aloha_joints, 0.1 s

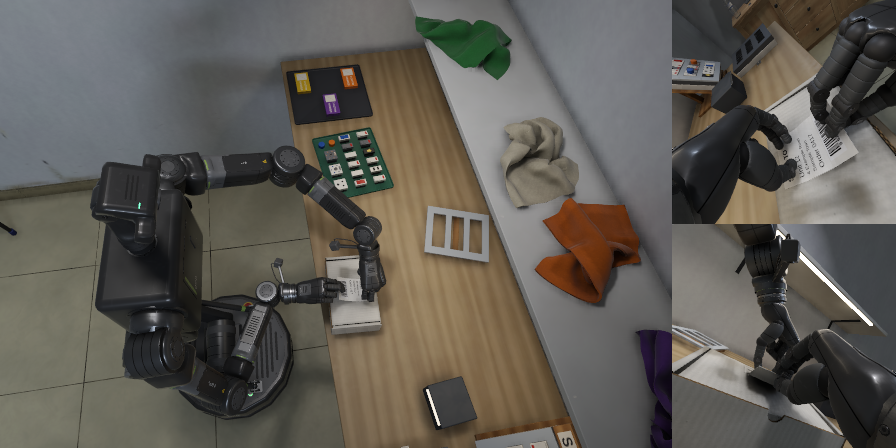R joints 15 13 -67 96 105 69 -84, 448 1 904, 83 1 -56, 56 -11 82, 0, tips 14 41 124, 24 52 126, 6 54 124, -10 43 56, -22 42 51. L joints 73 17 -93 60 111 -50 -57, 529 -1 886, 0 -1 -100, -6 100 -1, 22, tips 16 -32 122, 23 -69 124, 6 -68 124, -10 -40 62, -21 -39 56. Torso joints 374. Base. Camera 336 -469 2234, 9 46 -88, 99 -12 3
[1.276, 0.290, -1.617, 1.044, 1.937, -0.874, -0.990, 0.23, 0.016, -0.032, 0.122, 0.023, -0.069, 0.124, 0.006, -0.068, 0.124, -0.010, -0.040, 0.062, -0.021, -0.039, 0.056, 0.254, 0.224, -1.166, 1.678, 1.837, 1.213, -1.460, 0.00, 0.014, 0.041, 0.124, 0.024, 0.052, 0.126, 0.006, 0.054, 0.124, -0.010, 0.043, 0.056, -0.022, 0.042, 0.051, 0.374, 0.000, 0.000, 0.000]

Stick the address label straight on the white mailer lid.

[1.272, 0.290, -1.622, 1.038, 1.932, -0.874, -0.991, 0.31, 0.015, -0.024, 0.124, 0.024, -0.072, 0.125, 0.006, -0.071, 0.125, -0.010, -0.040, 0.062, -0.021, -0.040, 0.056, 0.256, 0.221, -1.165, 1.676, 1.838, 1.212, -1.462, 0.00, 0.015, 0.047, 0.122, 0.023, 0.048, 0.124, 0.006, 0.051, 0.123, -0.011, 0.043, 0.056, -0.021, 0.041, 0.052, 0.374, 0.000, 0.000, 0.000]
